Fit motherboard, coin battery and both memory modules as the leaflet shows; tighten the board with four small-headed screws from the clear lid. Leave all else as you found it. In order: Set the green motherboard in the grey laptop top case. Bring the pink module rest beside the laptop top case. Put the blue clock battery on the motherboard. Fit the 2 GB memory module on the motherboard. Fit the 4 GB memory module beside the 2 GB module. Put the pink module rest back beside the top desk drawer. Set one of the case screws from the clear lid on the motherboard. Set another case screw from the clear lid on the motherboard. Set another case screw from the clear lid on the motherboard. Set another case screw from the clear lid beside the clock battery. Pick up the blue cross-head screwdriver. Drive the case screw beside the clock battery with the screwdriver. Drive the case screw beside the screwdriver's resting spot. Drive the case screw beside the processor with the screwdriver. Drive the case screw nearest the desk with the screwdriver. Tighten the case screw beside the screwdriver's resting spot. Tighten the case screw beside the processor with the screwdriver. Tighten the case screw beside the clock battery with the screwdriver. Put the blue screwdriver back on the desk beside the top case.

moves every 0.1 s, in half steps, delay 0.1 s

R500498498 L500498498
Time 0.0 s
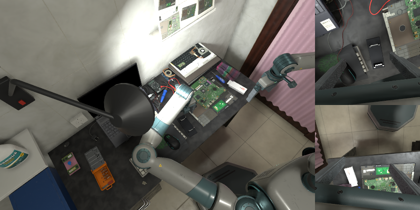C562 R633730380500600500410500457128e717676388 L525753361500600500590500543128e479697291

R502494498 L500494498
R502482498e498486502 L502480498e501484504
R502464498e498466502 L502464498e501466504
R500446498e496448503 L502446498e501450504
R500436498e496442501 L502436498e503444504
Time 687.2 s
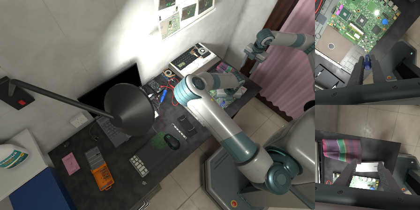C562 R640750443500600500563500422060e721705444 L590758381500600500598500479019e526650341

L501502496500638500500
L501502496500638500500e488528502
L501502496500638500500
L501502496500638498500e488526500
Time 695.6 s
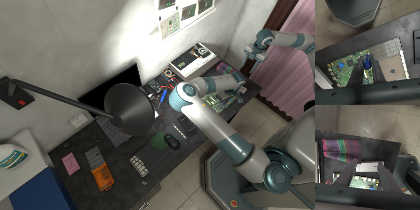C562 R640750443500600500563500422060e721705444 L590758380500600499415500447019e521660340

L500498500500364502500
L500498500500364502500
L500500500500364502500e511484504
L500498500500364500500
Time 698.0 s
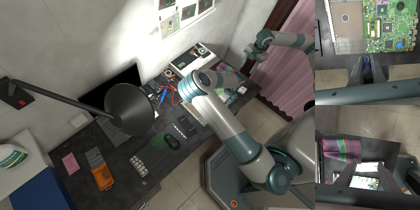C562 R639750443500600500563500422060e721704444 L589758380500600500580500560019e530643341

L502502498500640498500e480534499
L502502498500638498500
L501502496500638498500e484530501
L501502496500638500500
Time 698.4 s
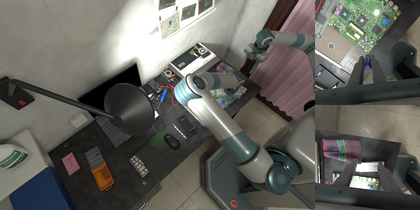C562 R640750443500600500563500422060e721704444 L589758381500600500598500480019e526649341

L501502496500638500500
L501502494500638500500e488526500
L501502494500638500500
L501502494500638498500
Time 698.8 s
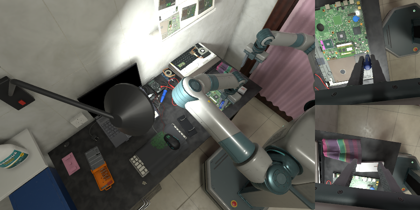C562 R640750443500600500563500422060e721704444 L590758380500600500549500413019e524653341

L499502494500638500500e492524501
L499502494500638500500
L499502494500638500500
L497502494500640500500e492522499
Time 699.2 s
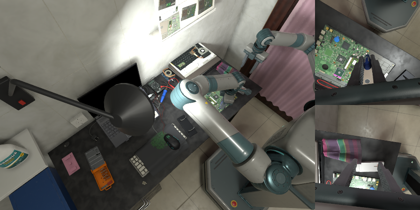C562 R640750443500600500563500422060e721704444 L590758380500600500467500405019e523657341

L497502496498640500500
L497502496500638500500
L497502496500638500500e492520499
L497502496500638500500
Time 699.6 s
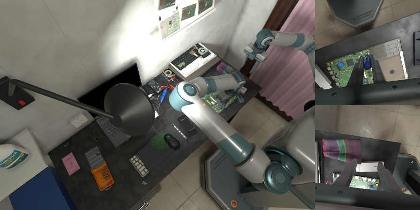C562 R640750443500600500563500422060e721705444 L590758380500600500407500463019e521660340

L495502497500638500500
L496502499500638500500e491518497
L496502499500608500500
L498502498500562500500
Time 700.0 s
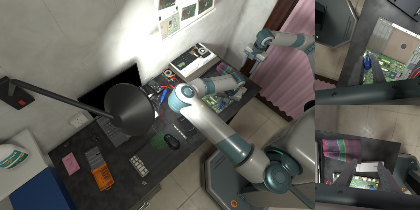C562 R640750443500600500563500422060e721704444 L589758380500600500410500544019e520663340

L498502498500524500500
hold
hold
hold
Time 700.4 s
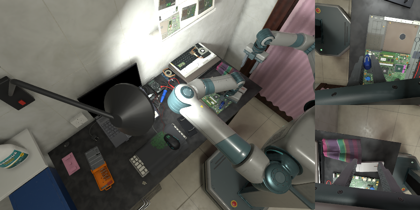C562 R640750443500600500563500422060e721704444 L589758380500600500419500559019e519663340

hold
hold
L499500496500454500500
L499498496500408502500e505494503
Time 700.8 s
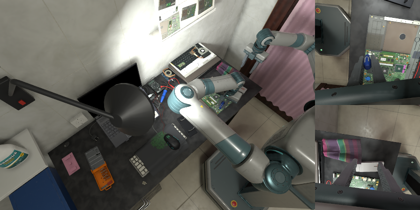C562 R640750443500600500563500422060e721704444 L589758380500600500418500558019e519663340

L502498498500374502500e509486505
L502498498500366502500
L502498498500364500500e511484504
L502498498500364500500
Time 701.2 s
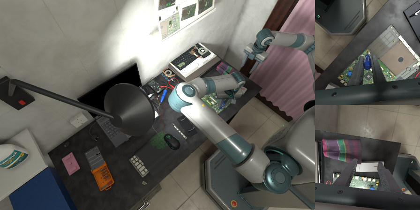C562 R640750443500600500563500422060e721705444 L589758380500600500401499486019e520661340

L502498498500364500500
L502498500500364502500e509486505
L500498500500364502500
L500498500500364502500e511482504
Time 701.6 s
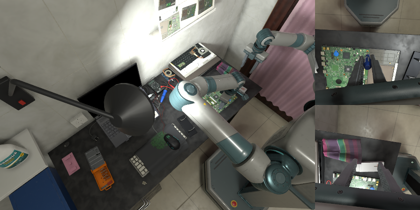C562 R639750443500600500563500422060e721704444 L590758380500600500445500416019e521659340

L500498498500364500500
L500498498500364502500e511478502
L500498498500364500500
L498500498500364500500e513478502
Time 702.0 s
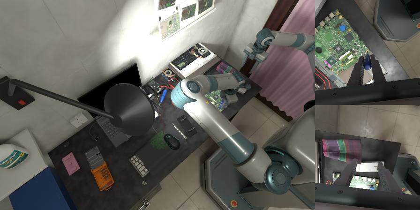C562 R639750443500600500563500422060e721704444 L590758380500600500527500404019e523655341

L498498498500364500500
L498498498498364500500
L498498498498364502500e515478504
L498498498498364502500
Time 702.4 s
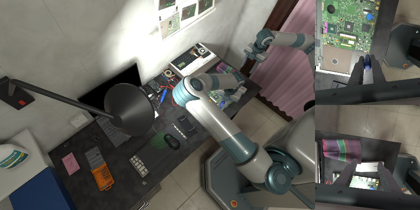C562 R640750443500600500563500422060e721704444 L589758380501600500590499456019e525651341

L497498496500364502500e516470501
L497498496500364502500
L497498496500364500500e518472501
L497500496500364500500
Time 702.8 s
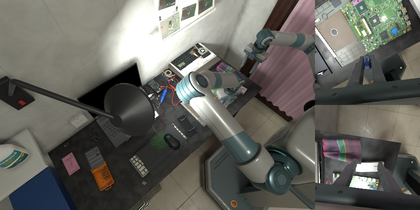C562 R640750443500600500563500422060e721704444 L589758380500600500592500539019e528646341

L497498496500364500500
L499498494500364502500e525468504
L499498494502370502500
L499500496502442502500
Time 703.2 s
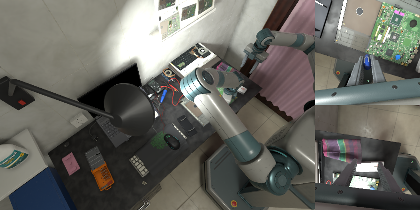C562 R639750443500600500563500422060e721705444 L589758380500600500532500595019e532641341

L500502498500532500500e492514503
L500504500500602500500e470544501
L500502500500630498500e453566498
L500502500500636498500
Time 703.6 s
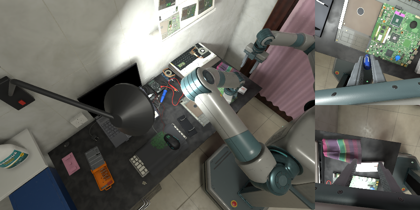C562 R640750443500600500563500422060e721704444 L589758380499600501548500587019e532640341

L502502500500638498500
L502502498500638500500
L504502497500638500500e486534502
L502502498500638500500
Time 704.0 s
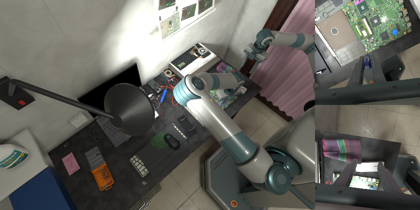C562 R640750443500600500563500422060e721704444 L589758380500600500598500521019e526650341

L501502496500638500500e488528500
L501502496500638498500
L501502496500638500500e490526502
L501502496498638500500
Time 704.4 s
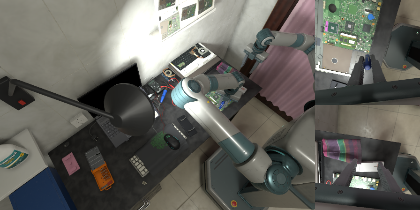C562 R640750443500600500563500422060e721705444 L590758380501600500581500441019e524654341

L501502496498638500500e495524505
L499502494500638500500
L499502494500638500500e492518499
L499502494500638500500
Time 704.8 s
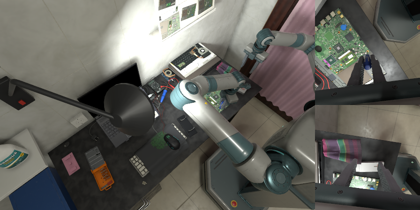C562 R640750443500600500563500422060e721704444 L590758380500600499509499400019e522658341

L499502494500638500500
L497502494500638500500e492520499
L497502496500638500500
L497502496498638500500
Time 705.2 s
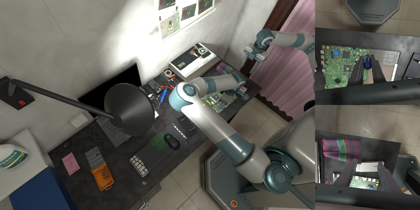C562 R640750443500600500563500422060e721704444 L590758380500600500431500428019e521661340

L497502496500638500500e494516499
L495502497500638500500
L495502497500638500500
L496502499500638500500e491520497
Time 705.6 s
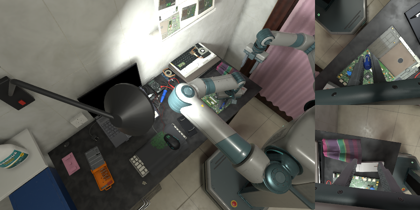C562 R640750443500600500563500422060e721704444 L589758379499600500400499505019e520663340

L496502499500608500500
L498502498500562500500
hold
hold
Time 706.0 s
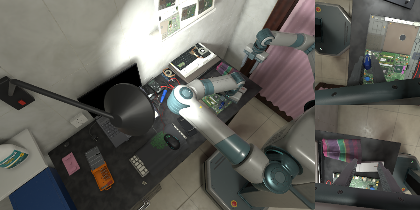C562 R640750443500600500563500422060e721704444 L589758379500600500419500558019e519665340

hold
hold
L500500498500454500500e502496502
L500498498500406500500
L502498498500374500500e507488503
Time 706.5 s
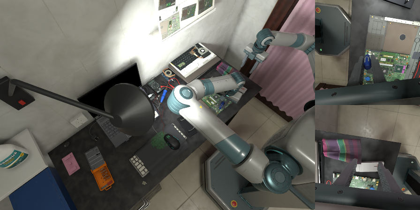C562 R640750443500600500563500422060e721704444 L589758379499600500416500554019e519665340

L502498498500366502500
L502498498500366502500
L502498498500364502500e507488503
L500498498502364500500
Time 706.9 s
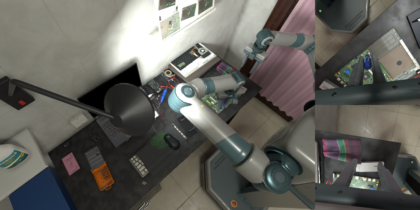C562 R640750443500600500563500422060e721704444 L589758380499600499403499476019e520663340

L500498498502364502500e506484501
L500498498500364502500
L500498500500364502500e511482504
L500498500500364500500
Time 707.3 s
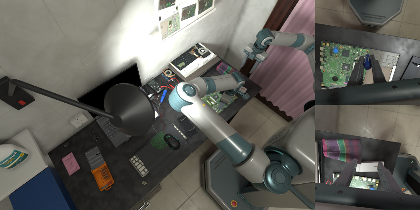C562 R640750443500600500563500422060e721704444 L590758380500600500454500411019e521660340

L500498500500364500500e509482503
L500498500500364500500
L500498500500364500500e511480502
L500498498500364500500
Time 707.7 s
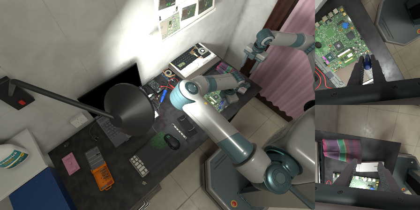C562 R639750443500600500563500422060e721704444 L590758380500600500536499407019e522657341

L498498498500364500500
L498498498500364500500e510480500
L498498498500364500500
L497498496500364500500
